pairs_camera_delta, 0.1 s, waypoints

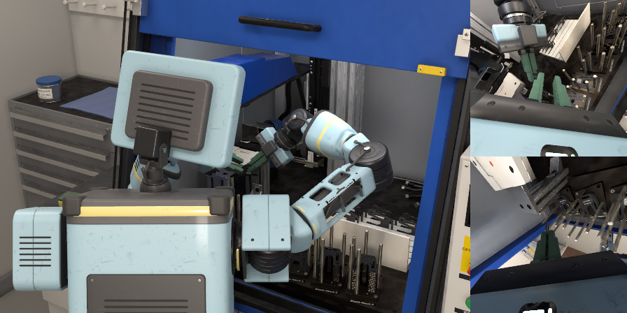R 45 30 1970, -71 58 40, 54 81 -22, 2. L 8 24 1885, 77 36 53, -8 88 -47, 19. Base. Camera 1083, -2 -91 -41

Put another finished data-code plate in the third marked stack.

R: position x=+0 y=+0 z=+0 rotation rx=-0.2 ry=+0.7 rz=+0.2 grip=-2 | L: position x=+8 y=+1 z=+11 rotation rx=+3.8 ry=-2.6 rz=-11.5 | base forward=+0 left=+0 turn_left=+0.0
